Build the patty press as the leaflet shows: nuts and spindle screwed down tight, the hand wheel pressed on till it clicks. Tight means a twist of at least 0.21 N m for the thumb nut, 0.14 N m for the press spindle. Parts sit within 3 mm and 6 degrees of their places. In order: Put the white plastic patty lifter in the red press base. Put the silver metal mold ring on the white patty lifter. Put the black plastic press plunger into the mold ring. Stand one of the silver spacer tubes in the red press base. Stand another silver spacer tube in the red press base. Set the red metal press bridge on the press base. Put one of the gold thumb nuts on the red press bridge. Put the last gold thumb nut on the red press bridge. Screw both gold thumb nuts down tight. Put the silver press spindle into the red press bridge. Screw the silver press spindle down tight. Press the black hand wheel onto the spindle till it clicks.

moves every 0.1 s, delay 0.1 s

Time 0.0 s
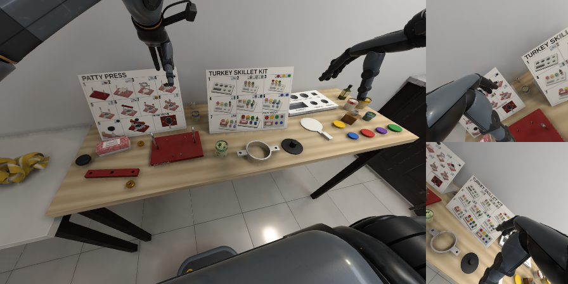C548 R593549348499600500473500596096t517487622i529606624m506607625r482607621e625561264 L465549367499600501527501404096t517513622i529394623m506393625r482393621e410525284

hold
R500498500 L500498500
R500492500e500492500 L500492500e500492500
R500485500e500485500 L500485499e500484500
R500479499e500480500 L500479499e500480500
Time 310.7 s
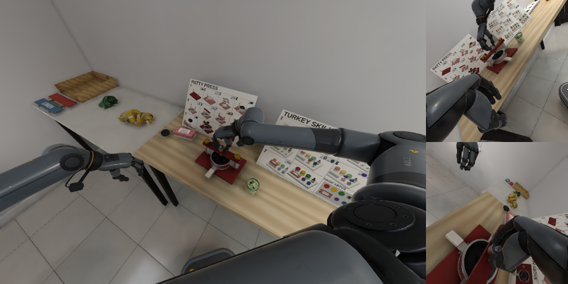C548 R511630359499600500421500561022t516527624i525565625m506566624r486543556e608568299 L420630320500600500419500442033t517478624i526428625m506428624r487460566e374558226

R499500500501542500500t504513497
R499500500500542500500
R499500501500542499500
R499500501500542499500
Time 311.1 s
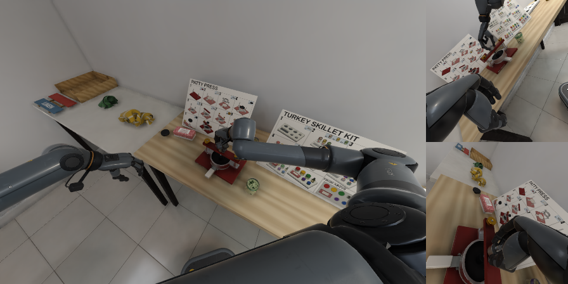C548 R511630359499600500465500594022t516527624i525566625m506566624r486543556e605578298 L420630320500600500419500442033t517478624i526428625m506428624r487460566e374558226

R499499501501534499500
R499499500501517499500
hold
hold
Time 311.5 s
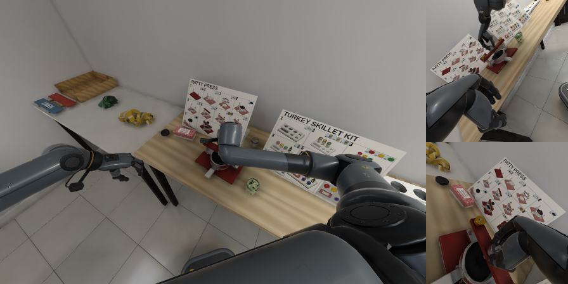C548 R511630359499600501503499600022t517527624i525566625m506566624r486543556e596588300 L420630320500600500419500442033t517478624i526428625m506428624r487460566e374558226

hold
Rm500495499
Rt502512497i499493498m500496499
Rt501506499i500497499m500498499
R500499501500501500500t501500500i500501500m500500499
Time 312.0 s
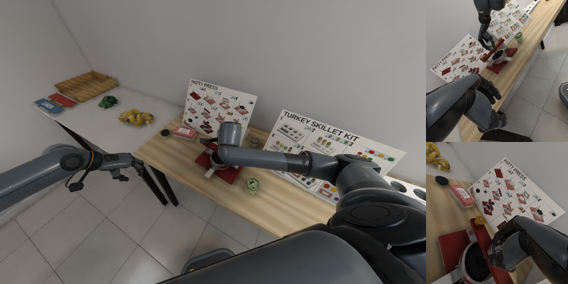C548 R511630359500600501503499600023t516527624i525566625m506566624r486543556e596588301 L420630320500600500419500442033t517478624i526428625m506428624r487460566e374558226

Rt500499500m500501500
R500500500500500499500t500499500i500502500m500502500
R500500500500489499500t500499500i500502500m500502500
R500500500500472500500t500497500i500504500m500503500e521479494
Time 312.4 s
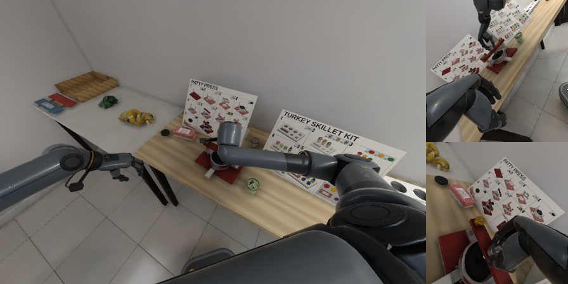C548 R511630359500600501501499600026t516525624i525567625m506568624r486543556e596588301 L420630320500600500419500442033t517478624i526428625m506428624r487460566e374558226

R501500499500462500500t500496500m500503500
R501500498500458500500t500496499m500501500
R501500499500458500500t500498500i500502500m500501500r500499503
R501500500500459500500t501500500r500499505
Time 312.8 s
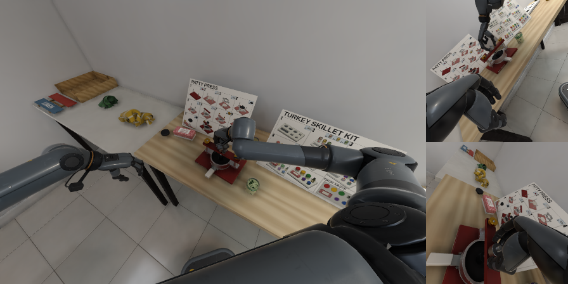C548 R511630359501600500447500585033t516521624i526571625m506571624r486543556e605578298 L419630320500600500419500442033t517478624i526428625m506428624r487460566e373558226

R500500500500458500500t501501500r500500506
R501500501499458500500r500499506
R502500501499458500500t500501500r500499505
R501499501500459501500i500499500r500498504
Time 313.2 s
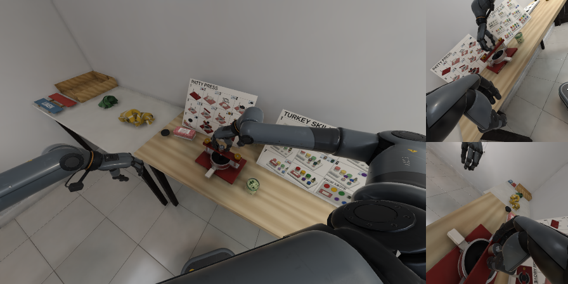C548 R512631359501600500407501538034t517521624i526572625m506571624r487541563e607566301 L420630320500600500419500442033t517478624i526428625m506428624r487460566e374558226

R500499500500458501500r500499502
R500499500499458500500
R499499500499458500500
R500499500499458500500
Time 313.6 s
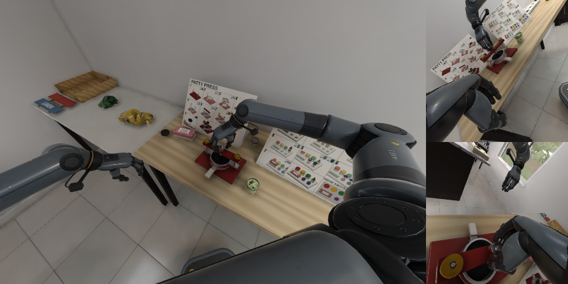C548 R512630359500600501403500476033t517522624i526571625m506571624r487540566e600566308 L420630320500600500419500442033t517478624i526428625m506428624r487460566e374558226

R500499500500458500500
R500499500500458500500
R500500500500458499500e463500521
R500500500500458499500
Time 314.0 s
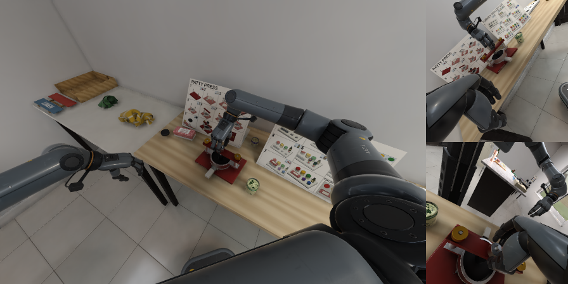C548 R512630359499600500442500419033t517522624i526571625m506571624r487540566e583570318 L420630320500600500419500442033t517478624i526428625m506428624r487460566e374558226

R500499500499468499500
R500499500499485499500
hold
hold
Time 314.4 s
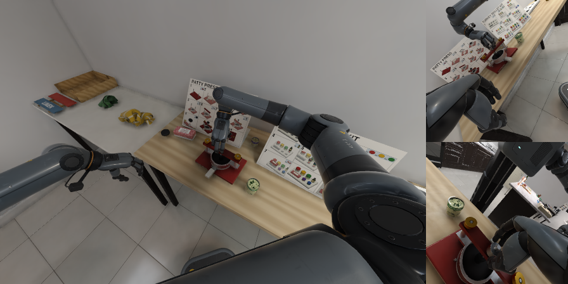C548 R512630359499600499468499405033t517522624i526571625m506571624r487540566e576570321 L420630320500600500419500442033t517478624i526428625m506428624r487460566e374558226

hold
Rt500501500i500498500
Rt500505500i499494500m500496501
hold
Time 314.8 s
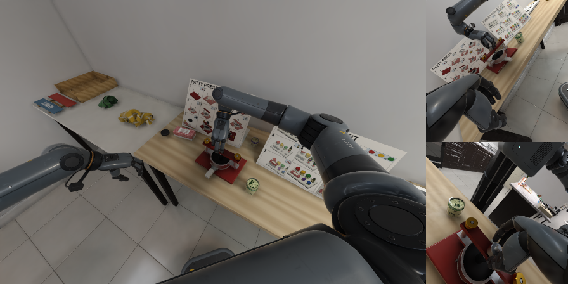C548 R512630359500600499468499405032t517522624i526570625m506571624r487540566e576570321 L420630320500600500419500442033t517478624i526428625m506428624r487460566e374558226

Rt500505500i500495500m500495500
Rt500501500m500499500
Rt501511497i499493498m500495498r500500499
Rt502521494i499489496m500491496r500500497
Rt502523493i499487496m500490496
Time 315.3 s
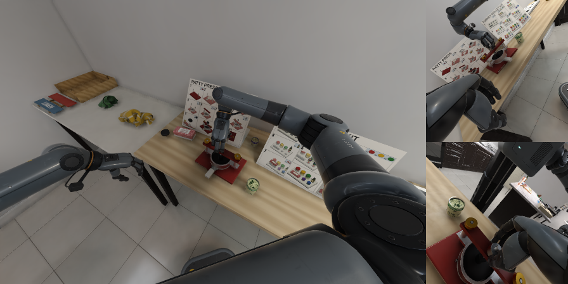C548 R512630359500600499468499405023t517526624i525566625m506566624r487540566e576570321 L420630320500600500419500442033t517478624i526428625m506428624r487460566e374558226

Rt502521494r500500497
Rt502514497i499491498m500494499r500500497
R500500499500511500500t502513497
R500500499500528500500t502512497m500495499r500500497
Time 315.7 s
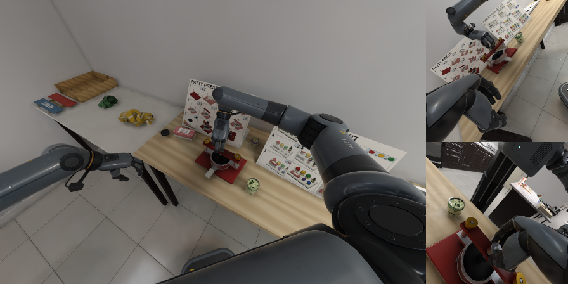C548 R512630359500600499466499406022t517527624i525566625m506565624r487540562e577570321 L420630320500600500419500442033t517478624i526428625m506428624r487460566e374558226

R500500499500538500500t501511497i499492498m500496498
R500501499500541501500t501510497i499493498m500497498r500501497e535495483
R500501499500542501500
R499500499500542500500t502512497m500496499r500501498
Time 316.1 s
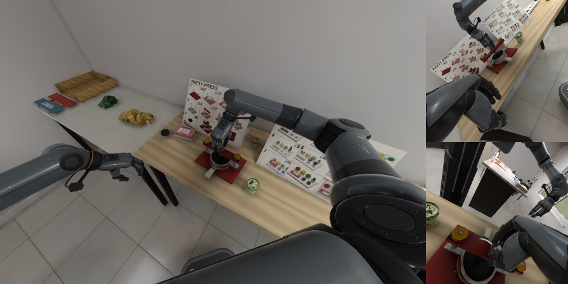C548 R511630359500600500425500433022t516526623i525565625m506565624r487540559e588569316 L420630320500600500419500442033t517478624i526428625m506428624r487460566e374558226

R499500500500542500500t503516496i499492497m500494498r500501499
R499500500500541501500t503518495i499491497r500501499
R500501499501541501500m500494498r500501499
R500501499501540500500t503518495r500501499
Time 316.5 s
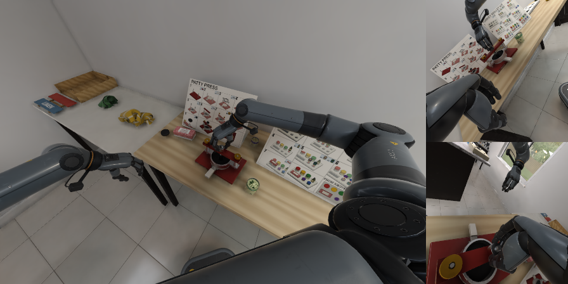C548 R511630359500600500400500491022t516526623i525565624m506565624r487542557e601566307 L420630320500600500419500442033t517478624i526428625m506428624r487460566e374558226

R499500500500539500500i499490497
R499500500500539501500t504518495m500493497
R499500499500539501500
R498500499500541501500
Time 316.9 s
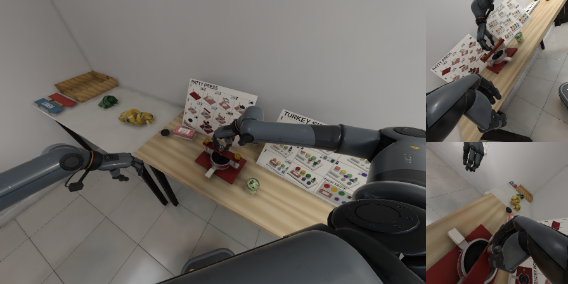C548 R512630359500600500413500549022t516527623i525565624m506565624r486543556e607564301 L420630320500600500419500442033t517478624i526428625m506428624r487460566e374558226

R498500500500542500500
R499500500501542500500
R499500500501542500500
R499500501500542499500
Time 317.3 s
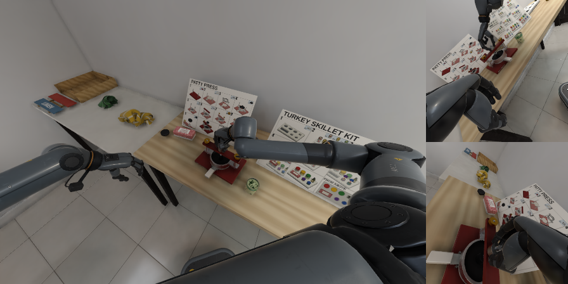C548 R511630359499600500465499594022t516527623i525565625m506565624r486543556e603579300 L419630320500600500419500442033t517478624i526428625m506428624r487460566e374558226

R499499501500534499500
R499499500500517499500
Rt504519495i499489497m500493498
hold
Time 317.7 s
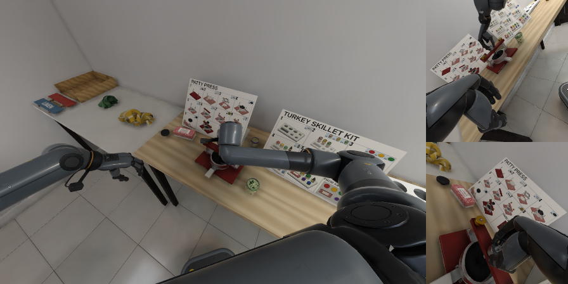C548 R511630359500600500503500600022t516527623i525565625m506565624r486543556e597585302 L420630320500600500419500442033t517478624i526428625m506428624r487460566e374558226

hold
Rt502511498i499494499m500496499
R499500501500501500500t500501500i500499500m500499500
Rt500499500i500501500m500501500
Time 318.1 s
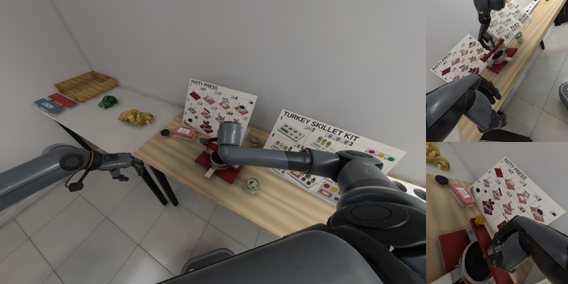C548 R511630359500600500503500600022t516527623i525565625m506566624r486543556e596585302 L420630320500600500419500442033t517478624i526428625m506428624r487460566e374558226

R500500500500497499500t500499500i500502500m500502500
R500500500500482499500t500499499i500502499m500502499e513486496
R500500499500467500500t500498499i500503499m500503499
R501500499500460500500t500497500i500503500
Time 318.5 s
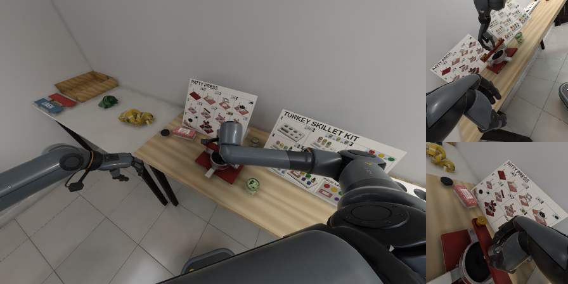C548 R511630359500600500492500600027t516524624i525567625m506568624r486543556e599583301 L420630320500600500419500442033t517478624i526428625m506428624r487460566e374558226

R501500499500458500500m500502500
R501500500500458500500t501499500i500502500r500499504
R501500500500458500500m500501501r500499505
R501500500500459500500t501501500r500500506
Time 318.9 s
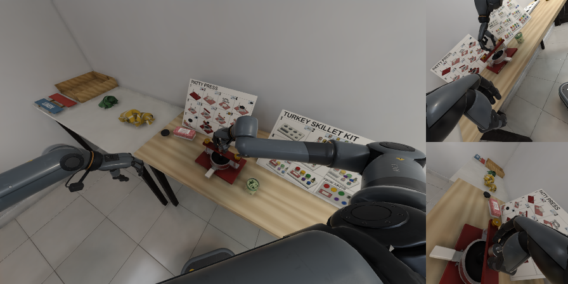C548 R511631359500600500436500577032t516521623i526570625m506570624r486542557e606572299 L419630320500600500419500442033t517478624i526428625m506428624r487460566e373558226

R501500501500460500500i500501500r500499506
R502500501499460500500m500501500
R501499501499461500500r500499504
R500499500500460501500r500499502
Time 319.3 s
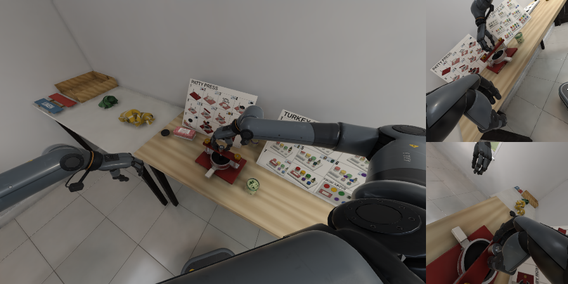C548 R512631359501600501403500526032t517522623i526571624m506571625r487541565e606563303 L420630320500600500419500442033t517478624i526428625m506428624r487460566e374558226

R500499500500458501500
R500499500499457500500
R500499500499458499500
R500499500500458499500
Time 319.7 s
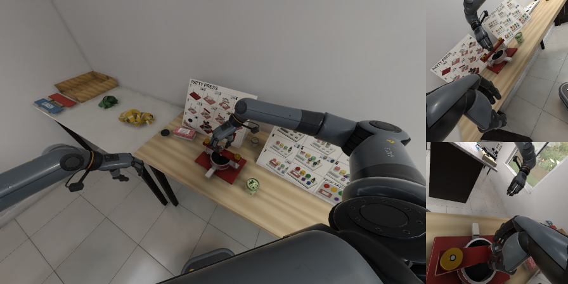C548 R512631359499600500409499458033t517522623i526571624m506572625r487540567e593568313 L420630320500600500419500442033t517478624i526428625m506428624r487460566e374558226

R500499500500458499500e465503521
R500499500499458499500
R500499500499459499500
R500500500499472499500
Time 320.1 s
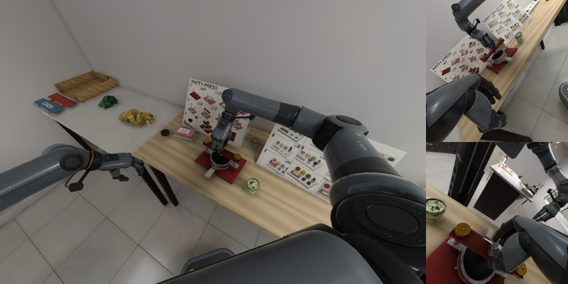C548 R512630359499600500445500417033t517522623i526571624m506572625r487540567e582569319 L420630320500600500419500442033t517478624i526428625m506428624r487460566e374558226

R500500500500488499500
hold
hold
hold
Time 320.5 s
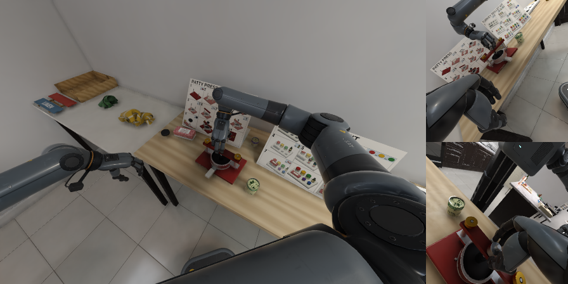C548 R512630359500600500468500405033t517522623i526571624m506572625r487540567e576569321 L420630320500600500419500442033t517478624i526428625m506428624r487460566e374558226

Rt500501500i500499500m500498500
Rt500504500i500496500m500495500
hold
Rt500504500i500496500m500495500
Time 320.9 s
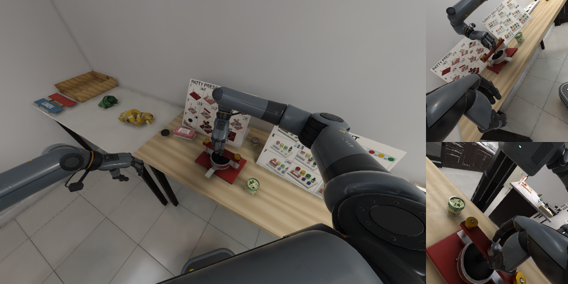C548 R512630359500600500468500405030t517524623i526570624m506570625r487540567e576569321 L420630320500600500419500442033t517478624i526428625m506428624r487460566e374558226

Rt500501500i500496500m500496500
Rt501505499i500498500m500498499
Rt502517495i499493498m500492497r500500498
Rt503528490i499488496m500488494r500500497
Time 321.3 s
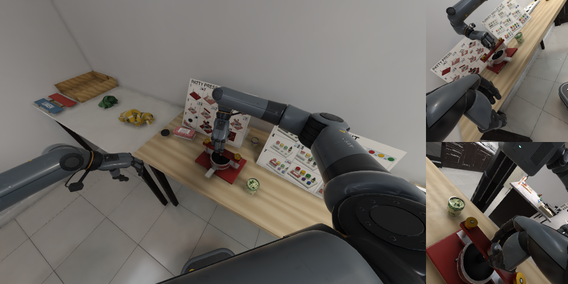C548 R512630359500600500468500405023t517527623i525567624m506566624r487540566e576569321 L420630320500600500419500442033t517478624i526428625m506428624r487460566e374558226

R500500499500502500500m500488495
R500500499500516500500t503526491i499487496m500487495r500500497
R500499498500532501500r500500497e528496489
R500499498500540501500t503524493i499488497m500488496
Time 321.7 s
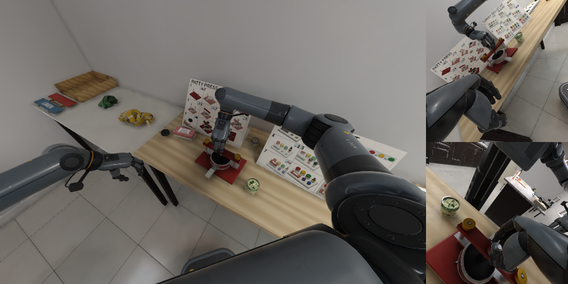C548 R512630359500600500446500416021t516528623i525566624m506565624r487540562e582569319 L420630320500600500419500442033t517478624i526428625m506428624r487460566e374558226

R500500498500541500500t503523493i499489497m500489496r500500497
R499500498500541500500t503521493i499491497m500490496
R499500498500542501500t503518495i499492498m500491497r500501497
R499500498500542501500t503517495i499493498m500492497e530489479
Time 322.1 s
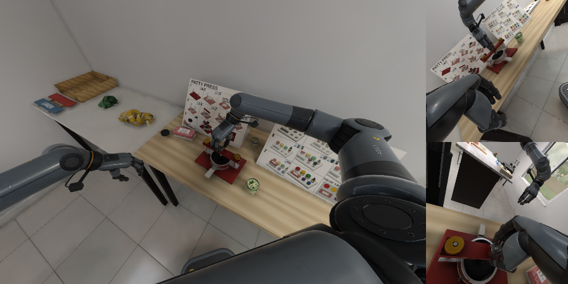C548 R512631359501600500410501457021t516527623i525566624m506565624r487540559e592567313 L420630320500600500419500442033t517478624i526428625m506428624r487460566e374558226

R499500499500542501500t503516496r500501498
R499501499500541501500t503515496i499494498m500493497r500501499
R499501499500541500500r500501499
R499500499500540500500t503516496r500501499e513507484
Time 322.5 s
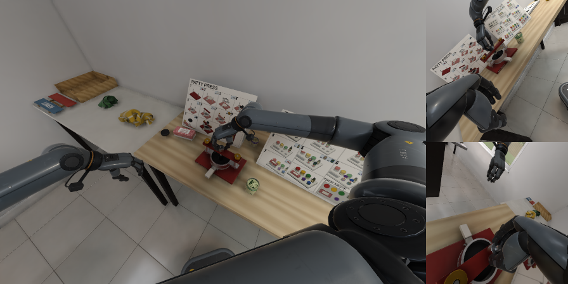C548 R512630359500600500402500519022t516527623i525566624m506565624r487542557e604562305 L420630320500600500419500442033t517478624i526428625m506428624r487460566e374558226

R498500499501540501500t504519495i499492498m500491497r500501499
R498500499501540501500i499491498
R498500499501541501500
R498500500501542501500
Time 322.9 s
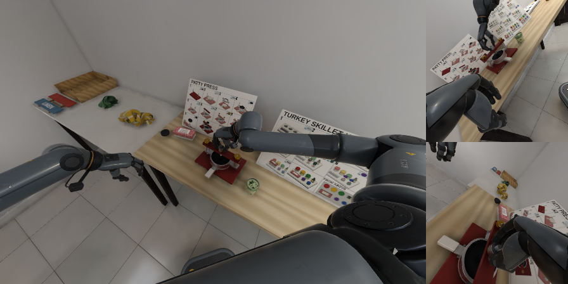C548 R511631359500600500430500572021t516528623i525566624m506566625r486543556e607568299 L419630320500600500419500442033t517478624i526428625m506428624r487460566e373558226

R498500500501542500500
R498500500500542500500t503517496i499492498
R499500501500541500500t503516496m500492497
R499499501501528499500t503515496
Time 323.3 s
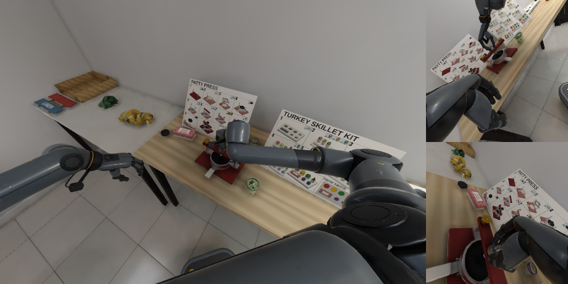C548 R511631359499600500486500599022t516528623i525566625m506565625r486543556e602581300 L420630320500600500419500442033t517478624i526428625m506428624r487460566e374558226

Rt503515496i499493498m500493497
Rt503514496
R499499500500500500500
Rt503513496
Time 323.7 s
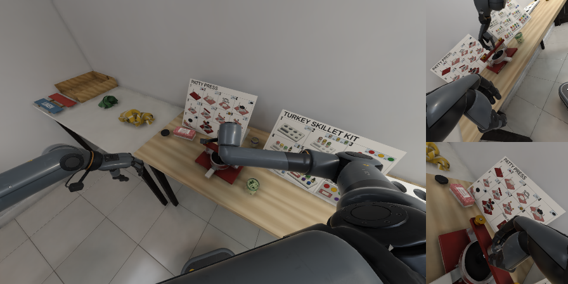C548 R511631359500600500503500600022t517528623i525566625m506565625r486543556e596586302 L420630320500600500419500442033t517478624i526428625m506428624r487460566e374558226

Rt502514496
hold
R499499500t503516496
Rt501508498i500496499m500496499
Rt500499500i500501500m500501500
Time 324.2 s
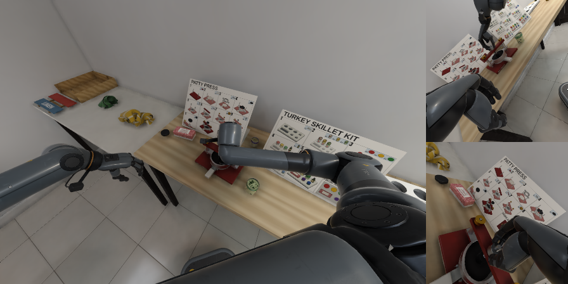C548 R511631359500600500503500600025t516525623i525567625m506567625r486543556e596586302 L420630320500600500419500442033t517478624i526428625m506428624r487460566e374558226

hold
Rt500498500i500502500m500502500
R499500500500489500500t500498500i500502500m500502500e509490499
R499500500500472500500t501497500i500503500m500503500
R501501499500462499500
R502500498500459500500
